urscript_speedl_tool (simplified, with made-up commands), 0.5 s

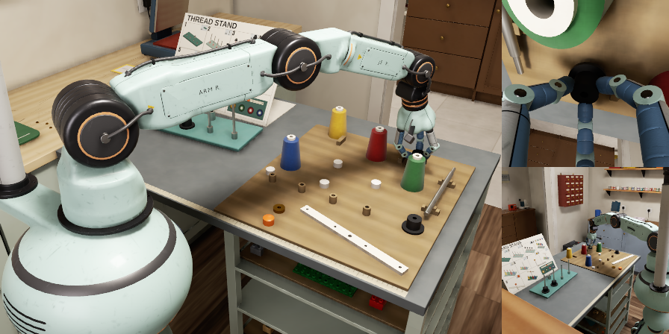R 419 650 1102, 24 96 13, -58 3 82, 25, tips 0 -21 146, 18 11 146, -17 9 146. Base. Camera 707, -1 53 85, 100 2 0

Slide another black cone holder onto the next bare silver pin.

speedl(in_tool([0.039, 0.130, -0.200, 0.00, 0.00, 0.02]), a=5)
rq_move(238)
set_thumb([0.000, 0.006, -0.004])
set_index([-0.007, -0.005, -0.005])
set_middle([0.007, -0.006, -0.003])
set_base([0.000, 0.000, 0.000])
